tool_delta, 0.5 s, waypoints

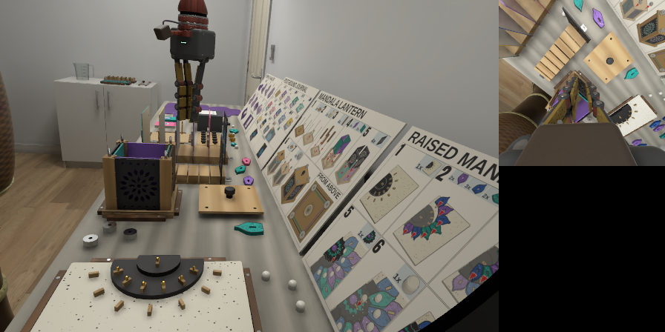R -125 150 743, -1 100 0, 82 1 -57, 16. Base. Camera 359, 3 34 94, 100 -9 0

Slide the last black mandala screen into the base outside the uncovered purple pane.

R619495511499500426500 B500500500
